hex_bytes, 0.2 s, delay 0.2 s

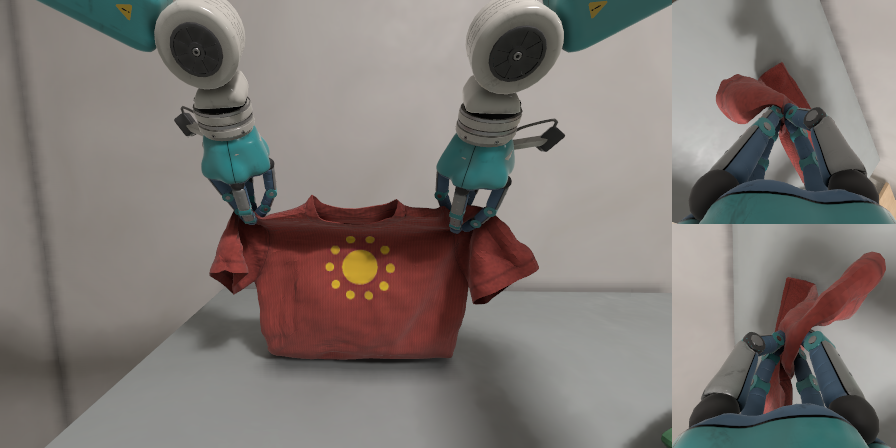R 170 52 417, 7 81 58, -57 51 -64, 0, tips 0 -3 122, 10 0 126, 0 9 127, -6 0 124. L -120 43 429, 0 80 60, -17 -59 79, 1, tips 0 6 124, 6 0 128, 0 -8 125, -9 0 125. Base. Head 3 8. Camera 317, 0 14 99, 100 0 0

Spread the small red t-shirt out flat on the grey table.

8B995981376784B802FFF80080080080080080080080080080080080087068C80E8A0825809FFF800800800800800800800800800800800800800800800800800
